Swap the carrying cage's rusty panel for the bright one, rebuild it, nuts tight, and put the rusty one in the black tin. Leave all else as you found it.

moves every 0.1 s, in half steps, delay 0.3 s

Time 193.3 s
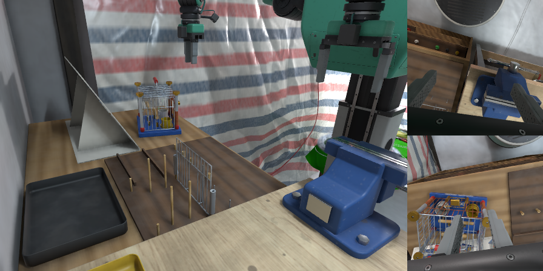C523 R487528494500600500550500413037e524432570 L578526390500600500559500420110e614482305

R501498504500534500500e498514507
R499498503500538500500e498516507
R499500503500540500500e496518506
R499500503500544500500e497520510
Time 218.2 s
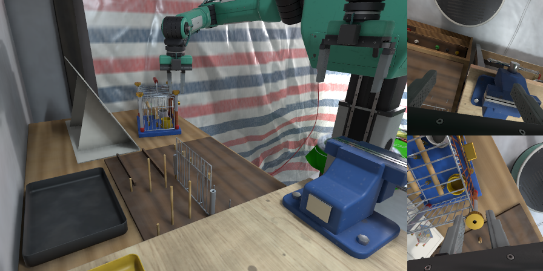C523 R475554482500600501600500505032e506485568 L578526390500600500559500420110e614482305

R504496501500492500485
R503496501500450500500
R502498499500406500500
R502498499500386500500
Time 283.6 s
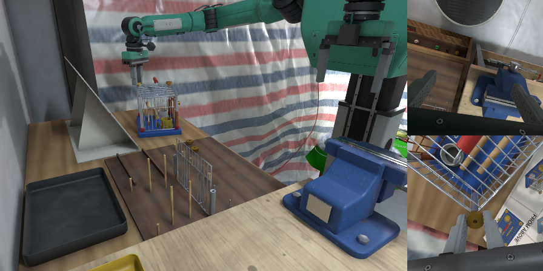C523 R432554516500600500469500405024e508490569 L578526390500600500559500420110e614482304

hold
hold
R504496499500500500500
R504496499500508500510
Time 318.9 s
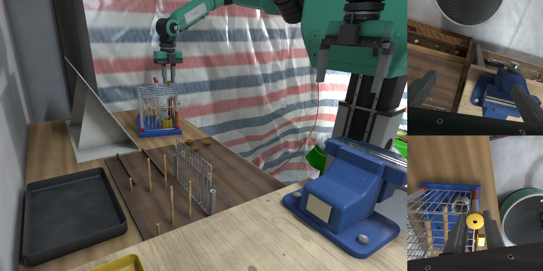C523 R463554525500600500581500559024e526460582 L578526390500600500559500420110e614482304

R504498501500382500500
R504498501500382500500
R504498501500380500500
R504498501500380500500
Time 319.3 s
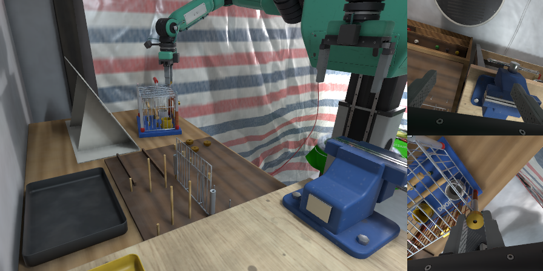C523 R463554525500600500505500600024e526461582 L578526390500600500559500420110e614482304

R504498501500380500500
R504498501500382500500
R504498501500384500500
R503498501500382500500e501508502
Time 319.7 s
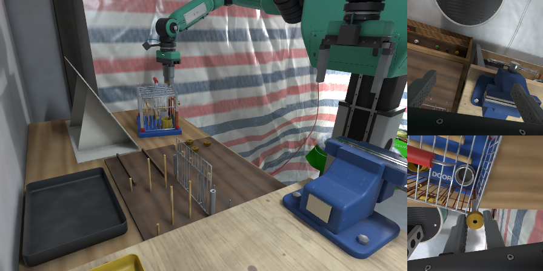C523 R463554525500600501425499566024e526460582 L578526390500600500559500420110e614482305

R503498501500380500500
R503498501500382500500
R503498501500382500500
R503498501500382500500
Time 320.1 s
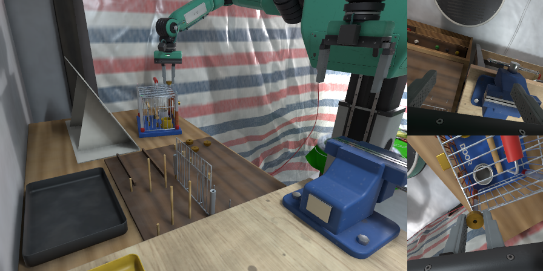C523 R463554525500600501402500482024e526460582 L578526390500600500559500420110e614482304

R503498501500382500500
R503498501500382500500
R503498501500382500500e498508501
R503498501500382500500
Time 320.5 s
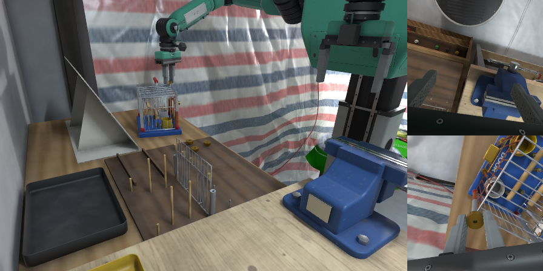C523 R463554525500600501452500412024e526460582 L578526390500600500559500420110e614482305

R503498501500392500500
R503498501500430500500
hold
hold
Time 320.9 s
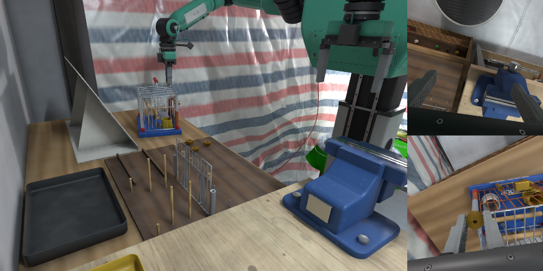C523 R463554525499600500538501408024e526460582 L578526390500600500559500420110e614482305

hold
R503498501500550500510
R503498501500600500508
R503498501500618500500
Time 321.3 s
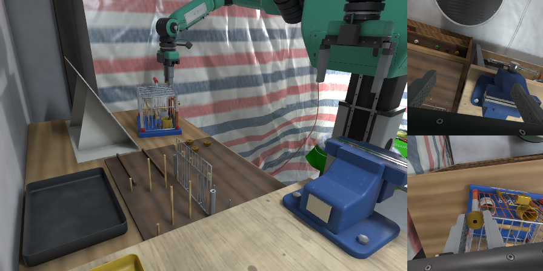C523 R463554525499600500556501417024e526460582 L578526390500600500559500420110e614482305

R503496497500618500500e498508501
R503496497500620500500
R504498499500620500500
R504498501500618500500
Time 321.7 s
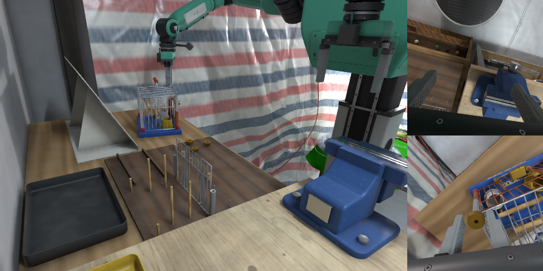C523 R463554525500600501490501401032e526460582 L578526390500600500559500420110e614482305

R502498499501618502500
R502498499501618502500
R504498499498616501500
R504496499498620501500e501510502
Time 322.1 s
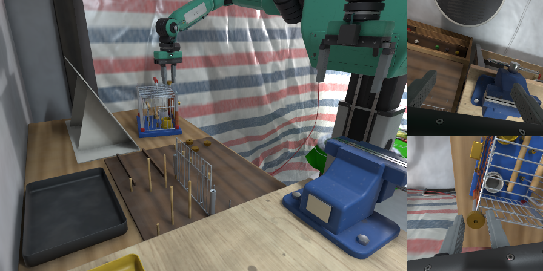C523 R463554525500600501415500447032e526460582 L578526390500600500559500420110e614482305

R503496501500620500500
R502498499500618500500
R504498499500618500500
R504498499501618502500
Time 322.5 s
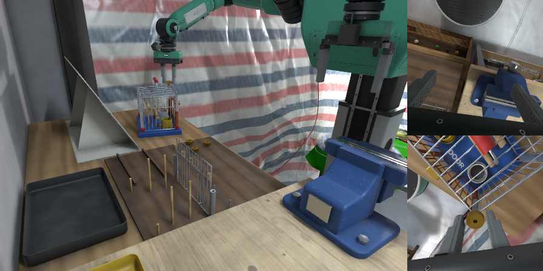C523 R463554525500600500405500533032e526460582 L578526390500600500559500420110e614482305

R504498501501620502500
R502496499500618500500
R502496499500616500500
R502498499500618500500
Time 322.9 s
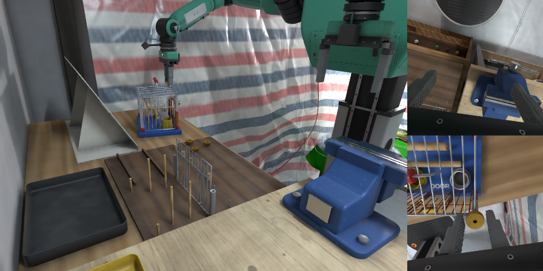C523 R463554525499600500467499594032e526460582 L578526390500600500559500420110e614482305

R503498501500618500500e501508502
R504498501500616500500
R504498499500618500500
R502496499500618500500
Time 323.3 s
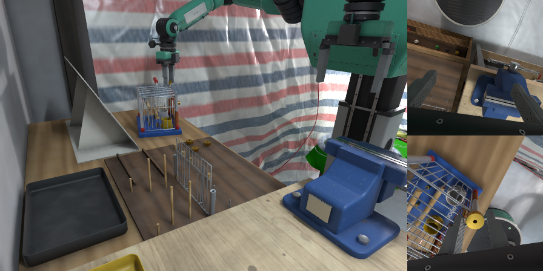C523 R463554525500600500553500585032e526460582 L578526390500600500559500420110e614482304

R502496499500618500500
R504498501500616500500
R504498501500610500500
R502498499500568500500
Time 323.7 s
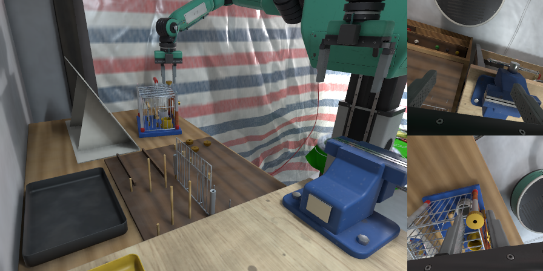C523 R463554525500600500599500511032e526460582 L578526390500600500559500420110e614482304

R502498499500524500500
hold
hold
R502496499500450500485
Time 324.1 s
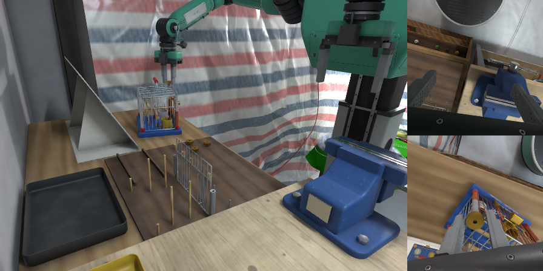C523 R463554525500600500587500450032e526459582 L578526390500600500559500420110e614482304

R502496499500400500500e498510501
R504498501500382500500
R504498501500382500500
R504498501500382500500
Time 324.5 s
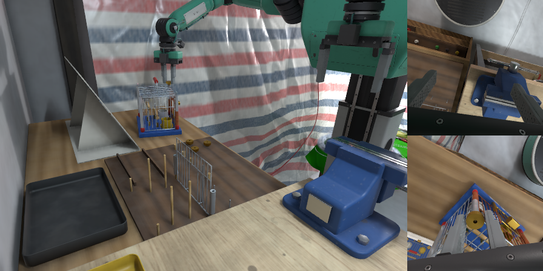C523 R463554525500600500596500474024e526459582 L578526390500600500559500420110e614482304

R504498499500382500500
R504498499500384500490
R504498501500382500500
R504498501500382500500e498508501
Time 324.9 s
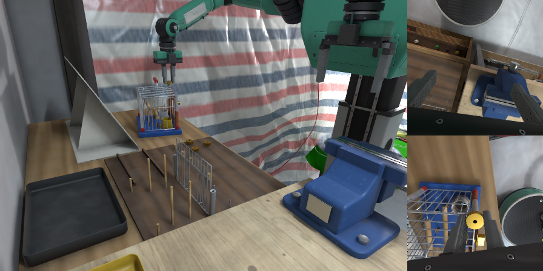C523 R463554525500600501581500559024e526460582 L578526390500600500559500420110e614482304

R504498501500382500500
R504498501500380500500
R504498501500382500500
R504498501500384500500
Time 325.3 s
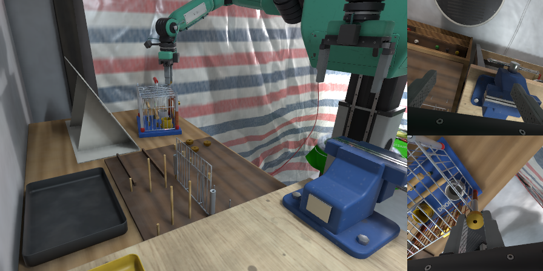C523 R463554525500600501505499600023e526460582 L578526390500600500559500420110e614482305

R504498501500382500500
R504498501500382500500
R504498501500382500500e501510502
R504498501500380500500
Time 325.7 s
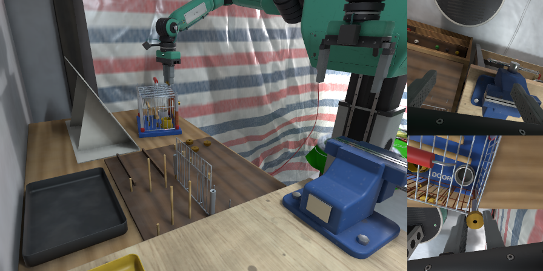C523 R463554525500600501425499566023e526460582 L578526390500600500559500420110e614482305

R504498501500382500500
R504498501500382500500
R504498501500382500500
R504498501500380500500
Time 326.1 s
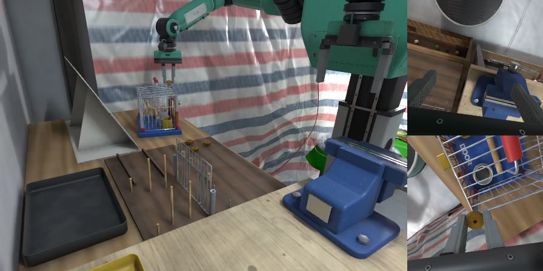C523 R463554525499600500402499482023e526460582 L578526390500600500559500420110e614482305

R504498501502382499500
R503498501502382499500
R503498501500382500500
R504498501500382500500e498510501
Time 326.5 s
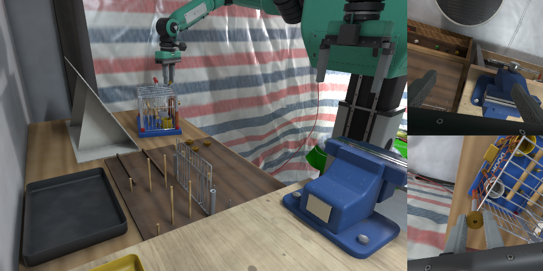C523 R463554525499600500452500412023e526460582 L578526390500600500559500420110e614482304

R504498501502390499500
R502498499502432499500
R504498499500476500500
hold
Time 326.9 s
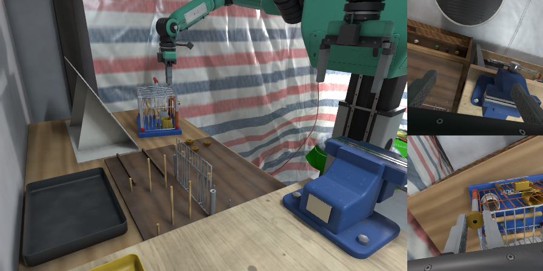C523 R463553525500600500538500408023e526460582 L578526390500600500559500420110e614482305

hold
R503498501500550500510
R503498501500598500509
R504498499500614500500
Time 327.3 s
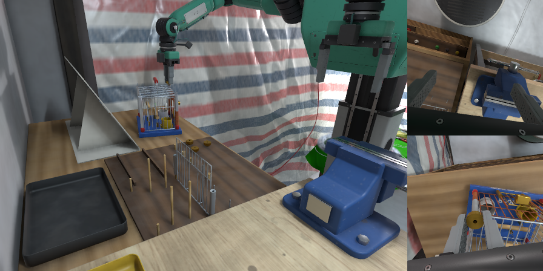C523 R463553525500600500556500417023e526461582 L578526390500600500559500420110e614482305

R504496499500614500500
R502496499501614502500
R502496499501616502500e501508502
R502498499500616500500
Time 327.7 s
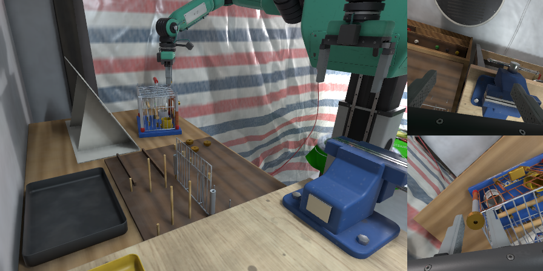C523 R463554525500600500490500400032e526460582 L578526390500600500559500420110e614482305

R502498499500618500500
R504498501500614500500
R504498499500616500500
R502496499501618502500
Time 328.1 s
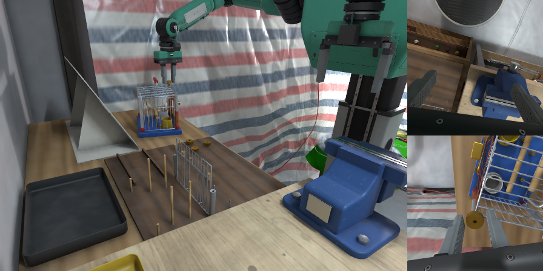C523 R463553525500600501417500444032e526461582 L578526390500600500559500420110e614482305

R502496499501618502500
R504498501498616501500
R504498501498616501500e497506499
R502498499500614500500
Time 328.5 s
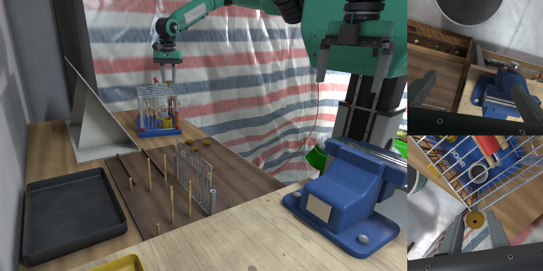C523 R463553525500600501404499528032e526460582 L578526390500600500559500420110e614482304

R502498499501616502500
R504498499500618500500
R504496499500610500500
R503496501500568500500
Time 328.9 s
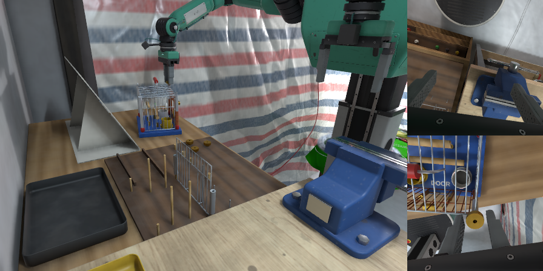C523 R463554525500600500460500591032e526460582 L578526390500600500559500420110e614482305

R503498501
hold
R504498499502500499500
hold
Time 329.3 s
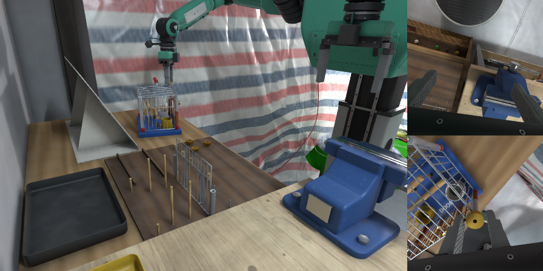C523 R463553525500600500522500598032e526459582 L578526390500600500559500420110e614482304

hold
R502498499500452500485
R503498501500404500500e501508502
R503498501498388501500
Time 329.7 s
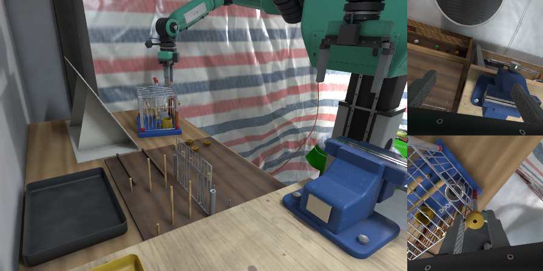C523 R463553525500600501522499598032e526460582 L578526390500600500559500420110e614482304

R504498499498384501500
R504496499500384500500
R504496499500386500500
R504498499500386500490
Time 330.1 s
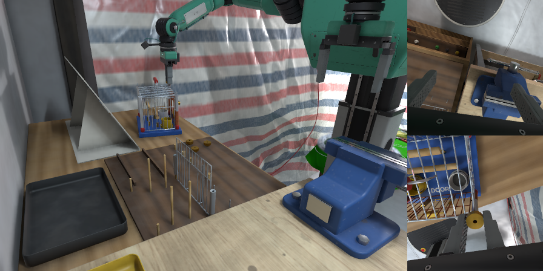C523 R463554525500600500456499590024e526460582 L578526390500600500559500420110e614482304

R504498499500384500500
R504498499500384500500e498508501
R504496501500384500500
R504496501500386500500
